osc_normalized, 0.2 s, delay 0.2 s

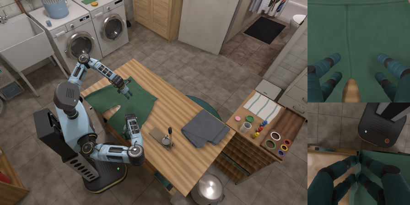R 326 -138 29, -20 -6 -98, -40 92 3, 0, tips 18 -8 132, 19 8 133, -19 5 133, -19 -10 133. L 461 169 127, 26 7 -96, 26 -97 0, 58, tips 19 37 131, 19 -37 131, -19 -37 131, -19 37 131. Base. Camera 206 -741 1334, 28 50 -82, 88 -48 1

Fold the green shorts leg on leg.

[0.010, 0.036, 0.001, 0.003, -0.005, 0.021, 1.00, 0.000, 0.000, 0.000, 0.000, 0.000, 0.000, 0.000, 0.000, 0.000, 0.000, 0.000, 0.000, -0.004, 0.000, 0.002, 0.000, 0.000, 0.000, -0.03, 0.000, 0.000, 0.000, 0.000, 0.000, 0.000, 0.000, 0.000, 0.000, 0.000, 0.000, 0.000, 0.001, -0.014, -0.024]
